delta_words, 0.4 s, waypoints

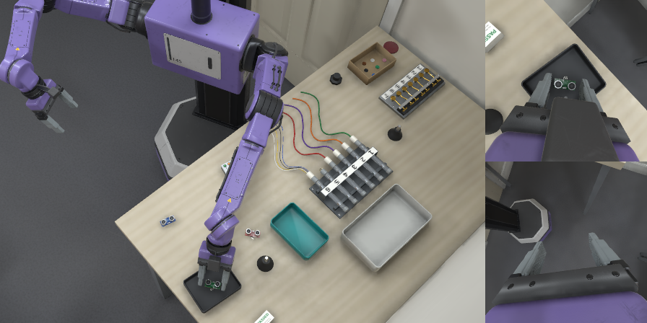R -494 1432 894, 44 89 -13, -30 0 -96, 84. L -39 1551 423, -12 83 -54, -98 0 21, 56. Base. Camera 1580, 3 89 46, 100 -3 0

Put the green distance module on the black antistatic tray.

R right 0 tipaway 0 L right 7 up 64 away 31 B500500500
